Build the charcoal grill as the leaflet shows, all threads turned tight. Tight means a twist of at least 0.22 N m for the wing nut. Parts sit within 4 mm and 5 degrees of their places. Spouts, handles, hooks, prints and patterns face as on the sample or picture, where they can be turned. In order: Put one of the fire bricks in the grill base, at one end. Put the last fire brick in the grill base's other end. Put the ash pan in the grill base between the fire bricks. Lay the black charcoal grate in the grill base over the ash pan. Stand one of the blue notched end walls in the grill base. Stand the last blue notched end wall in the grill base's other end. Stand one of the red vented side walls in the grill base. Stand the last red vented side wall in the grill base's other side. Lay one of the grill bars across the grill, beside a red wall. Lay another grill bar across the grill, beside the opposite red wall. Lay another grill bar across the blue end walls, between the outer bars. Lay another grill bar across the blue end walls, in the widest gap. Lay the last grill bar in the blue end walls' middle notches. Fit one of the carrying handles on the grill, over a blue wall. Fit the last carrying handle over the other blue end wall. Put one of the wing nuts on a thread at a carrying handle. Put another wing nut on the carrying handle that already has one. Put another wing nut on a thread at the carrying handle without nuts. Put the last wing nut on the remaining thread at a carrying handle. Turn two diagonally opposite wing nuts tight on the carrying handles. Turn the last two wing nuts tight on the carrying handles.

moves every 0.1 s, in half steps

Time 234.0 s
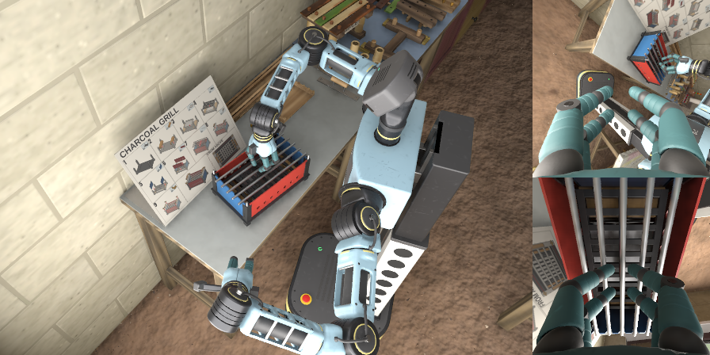C556 R505808469500600498569499428020t519482630i519518631m481518631r481482631e543745537 L492766355507577564509436576020t519518631i519482631m481482631r481518631e554763317

R544428576500470500500i500505500m500505500r500495500
R560454606500458500500e584484583
R571482626500450500500
R575502635502446499500
R578514636502444499500
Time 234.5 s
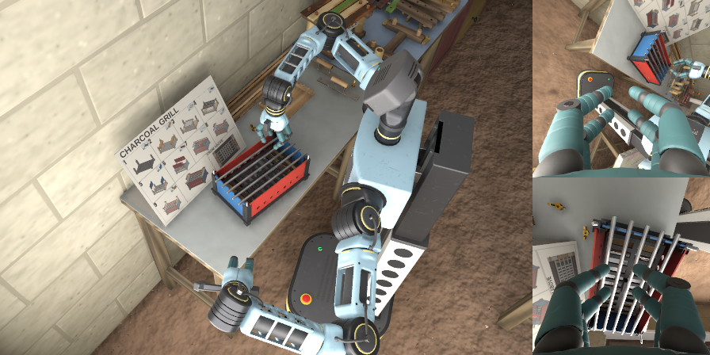C556 R514799488499600498585500448029t519478631i519523631m481523631r481477631e558743552 L492766355507577564509436576020t519518631i519482631m481482631r481518631e554762317

R578518636502442499500
R580520637501442498500
R582520637502442499500
R585522636502444499500
R587522634502444499500
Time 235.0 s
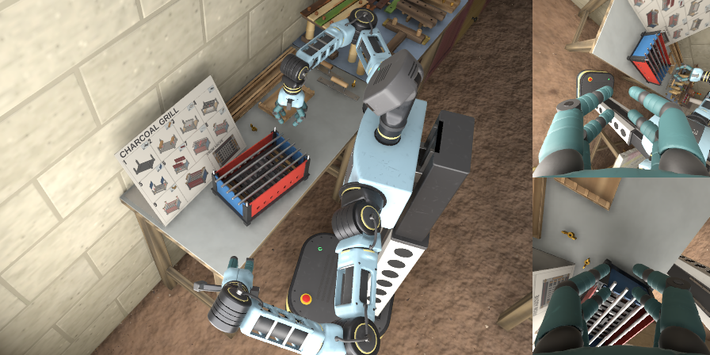C556 R529802514500600498599500483029t519478631i519523631m481523631r481477631e587749565 L492766355507577564509436576020t519518631i519482631m481482631r481518631e554762317

R590520633502444499500
R590520631501442498500
R592520632502442499500
R593520630502442499500e642528459
R595520629502444499500e631526453
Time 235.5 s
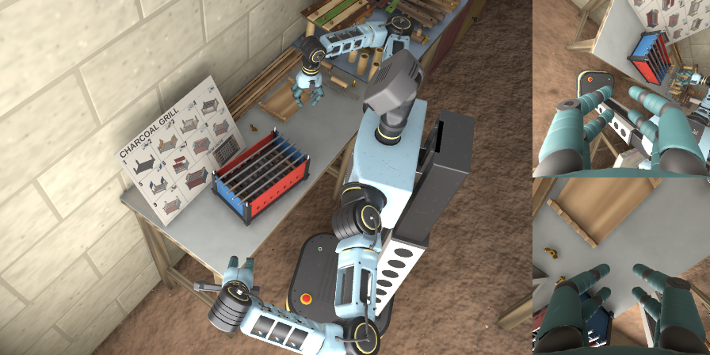C556 R545806539500600499598500520029t519478631i519523631m481523631r481477631e618754563 L492766355507577564509436576020t519518631i519482631m481482631r481518631e554762317

R598520627502444499500e620530446
R600520626502444499500
R601520624502444499500
R603520624502444499500
R601522624502444499500e562508452
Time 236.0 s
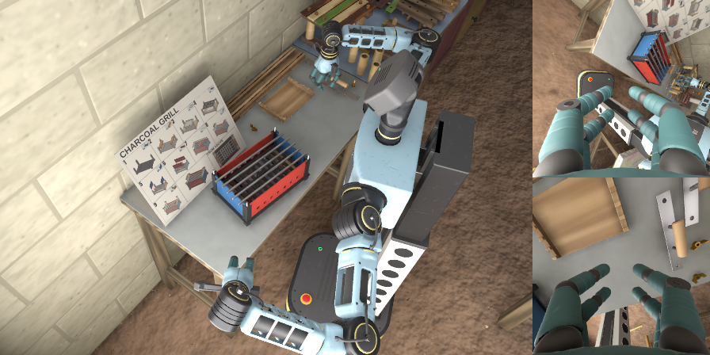C556 R563810563500600499584500554029t519478631i519523631m481523631r481477631e638758553 L492766355507577564509436576020t519518631i519482631m481482631r481518631e554762317

R603526623501444498500e550506459
R594534613501448498500e537508467
R580548597502456499500
R559554570502468499500
R537554542502480499500
